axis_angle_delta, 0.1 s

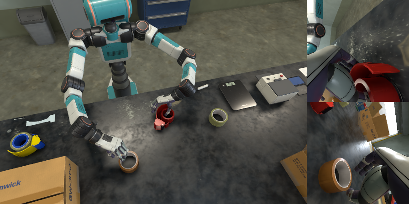R 803 -88 104, 47 8 -88, 24 95 22, 42, tips 15 19 122, 21 76 123, 4 76 123, -12 77 120, -28 79 107. L 590 177 42, 42 -32 -85, 60 80 0, 57, tips 15 -12 122, 21 -84 123, 4 -83 123, -12 -84 120, -28 -85 106. Camera 1098 -21 946, -54 16 -83, 26 97 2

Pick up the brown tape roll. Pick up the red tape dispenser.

right position: 0.0 0.0 -0.5; gripper: 4.2; thumb: 0.0 -0.1 0.0; index: 0.0 0.0 0.0; middle: 0.0 -0.1 0.0; ring: 0.0 0.0 0.0; little: 0.0 0.1 0.0
left position: 0.0 0.0 0.0; gripper: 5.7; thumb: 0.0 0.0 0.0; index: 0.0 0.0 0.0; middle: 0.0 0.0 0.0; ring: 0.0 -0.1 0.0; little: 0.0 0.0 0.0
